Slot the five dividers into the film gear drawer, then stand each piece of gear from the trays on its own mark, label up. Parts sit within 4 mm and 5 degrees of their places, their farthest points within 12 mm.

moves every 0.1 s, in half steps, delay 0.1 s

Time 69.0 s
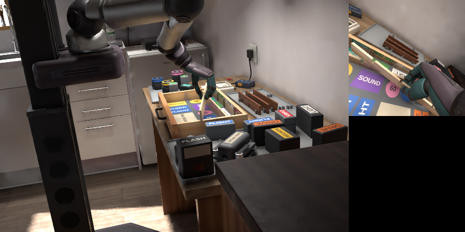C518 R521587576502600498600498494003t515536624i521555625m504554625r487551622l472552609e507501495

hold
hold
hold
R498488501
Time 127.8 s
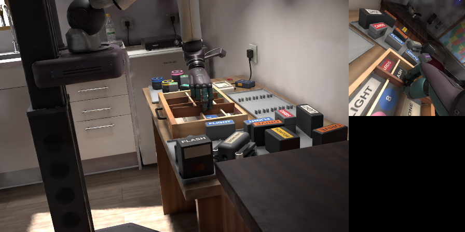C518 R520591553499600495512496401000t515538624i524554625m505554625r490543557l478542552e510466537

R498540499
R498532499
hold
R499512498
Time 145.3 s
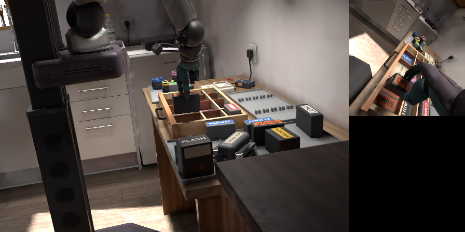C518 R503576544500600501486500599034t515522625i524572625m507572625r490543556l478542551e480445500

R499554502
R499554502
R498544501
R496534501t501512497i500495499m500493498
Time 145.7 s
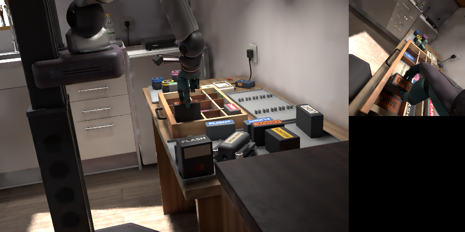C518 R503584544501600501486499599034t515522625i524572625m507572625r490543556l478542551e485452495

R496522501t500504499i500498500m500498499e516518499
Rt500499500i500501500m500501500e511510501
R498506501t500497500i500503500m500503500
Rt500496500i500505500m500505500
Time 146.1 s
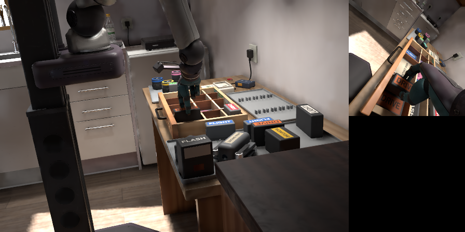C518 R502588545501600501486499599037t515521625i524573625m507573625r490543556l478542551e487455495

hold
Rt500496500i500501500m500502500r500499501l500499501
Rt500498500r500500503l500500503
Ri500499500r500499504l500499504
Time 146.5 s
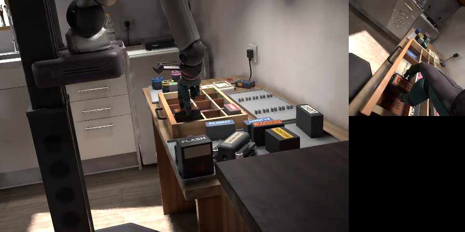C518 R503588545501600501486499599045t514517625i524576625m507577625r490542557l478542551e487455495

R498496501i500501500r500497504l501498506
R498484501t501501500r500498506
R501468498499504498500l500499502
R520454482499520498500l500500502
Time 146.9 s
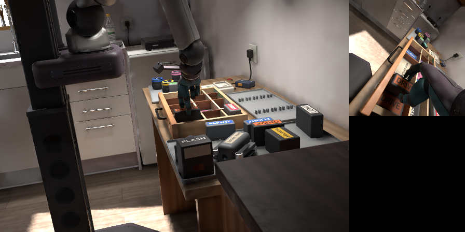C518 R503588545501600501486499599045t515516625i524577625m507577625r490540563l478540558e486454495

R542446460498538501500t500494500i500506500m499506500r500500502
R569452438500558500500t500482500i500518500m499518500
R587462422500574500500t500476500i500522501m500525500
R597472411500582500500l501499501
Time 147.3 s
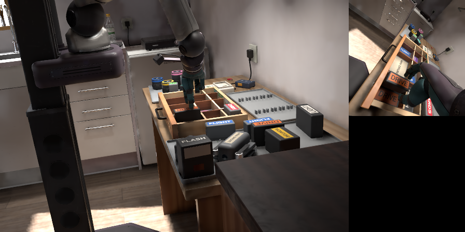C518 R509580539501600500506500600067t515506625i524588626m506588626r490540565l478540559e479448494

R601480405500588500500t500490499i500508500e468494478
R603484405500588500500i500503499e477500480
R605488404500590500500
R605490404500588500500
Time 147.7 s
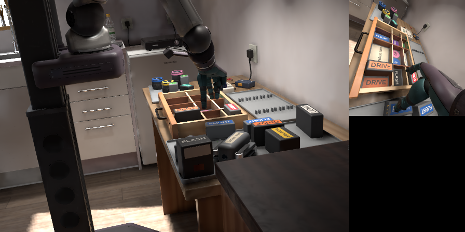C518 R525577525500600500550500587095t515492624i524600626m507602625r490540566l479539560e475447491

R603492405499588498500i500503499
R604496407499588498500
R602500407499588498500
R599506410500586500500
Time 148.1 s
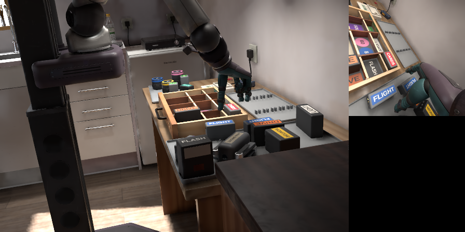C518 R541576510500600500583500555094t515491624i524599626m507603625r490540566l479539560e474450487

R590510417500580500500
R574516432500566500500
R557520448500550500500
R538522466498532501500
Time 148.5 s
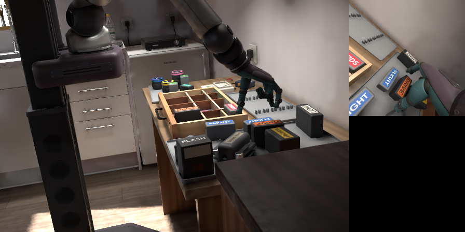C518 R555578498500600500598500517094t515491624i524599626m507603625r490540566l479539560e477456484

R523522479498520499500
hold
R503508497
hold
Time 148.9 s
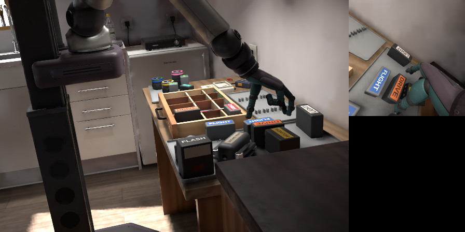C518 R559581494500600500600500506094t515491624i524599626m507603625r490540566l479539560e476462478

R499500502500500500500
hold
R498498501
hold
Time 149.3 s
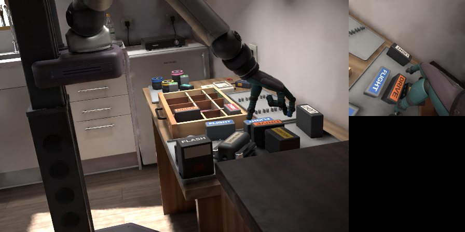C518 R559582494500600499600500506094t515491624i524599626m507603625r490540566l479539560e476462479

hold
R496514507e488530472
R493528512
R493540512
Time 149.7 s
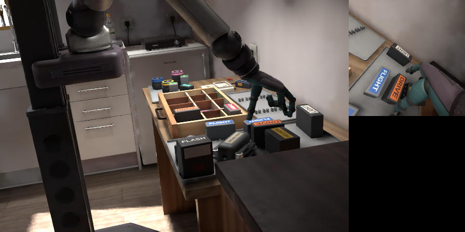C518 R559583495500600499600500506094t515491624i524599626m507603625r490540566l479539560e476465476

R496540507t500505500i500500499m500495500
R497532505i500500499
R499522502t500505500i500501499m500495500
Rt500499500i500507498m500495500
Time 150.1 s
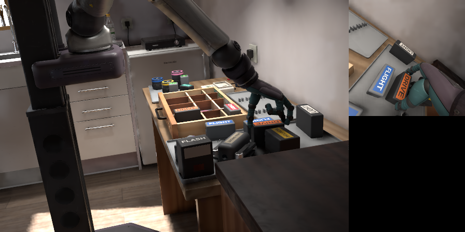C518 R559589496500600499600500506088t515495624i523597627m507598625r490540566l479539560e474473471

Rm500495500
Rm500495500
Rt500507501i500501500m500499500
Rt500514501i500496501m500496500r500501498l500500498
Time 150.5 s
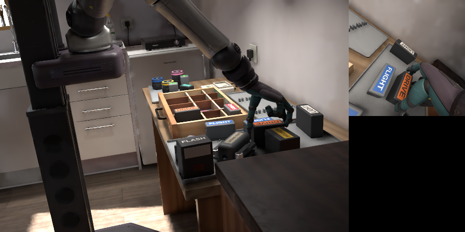C518 R559590496500600499600500506090t515494624i523604625m507595625r490540566l479539560e474474471

Rt500520502i500492502m500493500r500500497
Rt500517502m500491500l501500497
Rt500515501i500494501m499487500r500500497l501501497
R499496502i500495501r500500497
